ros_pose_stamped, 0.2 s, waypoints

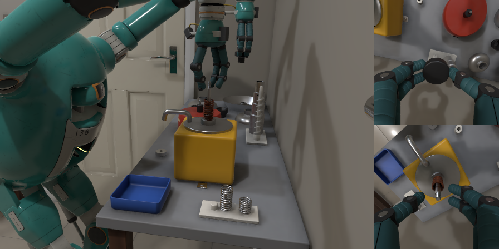R 516 -23 243, 0 -1 -100, 38 92 -1, 38, tips 0 -28 145, 12 27 147, -12 27 147. L 556 239 303, 0 0 -100, -32 95 0, 34, tips 0 26 145, 12 -25 146, -12 -25 146. Camera 690 -731 368, -29 91 -31, 95 31 1
right_pose: {position: {x: 0.5164, y: -0.0226, z: 0.2432}, orientation: {x: -0.195, y: -0.981, z: 0.005, w: 0.000}}
right_gripper: {position: 0.0377}
right_thumb: {thumb_x: 0.0000, thumb_y: -0.0280, thumb_z: 0.1454}
right_index: {index_x: 0.0115, index_y: 0.0268, index_z: 0.1466}
right_middle: {middle_x: -0.0115, middle_y: 0.0269, middle_z: 0.1467}
left_pose: {position: {x: 0.5556, y: 0.2385, z: 0.3031}, orientation: {x: -0.161, y: 0.987, z: -0.001, w: 0.002}}
left_gripper: {position: 0.0338}
left_thumb: {thumb_x: 0.0000, thumb_y: 0.0263, thumb_z: 0.1448}
left_index: {index_x: 0.0115, index_y: -0.0245, index_z: 0.1460}
left_middle: {middle_x: -0.0115, middle_y: -0.0246, middle_z: 0.1461}

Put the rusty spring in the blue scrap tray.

right_pose: {position: {x: 0.5159, y: -0.0226, z: 0.1980}, orientation: {x: -0.196, y: -0.981, z: 0.004, w: -0.002}}
right_gripper: {position: 0.0380}
right_thumb: {thumb_x: 0.0000, thumb_y: -0.0282, thumb_z: 0.1455}
right_index: {index_x: 0.0115, index_y: 0.0272, index_z: 0.1468}
right_middle: {middle_x: -0.0115, middle_y: 0.0263, middle_z: 0.1469}
left_pose: {position: {x: 0.5555, y: 0.2386, z: 0.3031}, orientation: {x: -0.158, y: 0.987, z: 0.001, w: 0.004}}
left_gripper: {position: 0.0197}
left_thumb: {thumb_x: 0.0000, thumb_y: 0.0033, thumb_z: 0.1367}
left_index: {index_x: 0.0115, index_y: -0.0069, index_z: 0.1407}
left_middle: {middle_x: -0.0115, middle_y: -0.0057, middle_z: 0.1401}
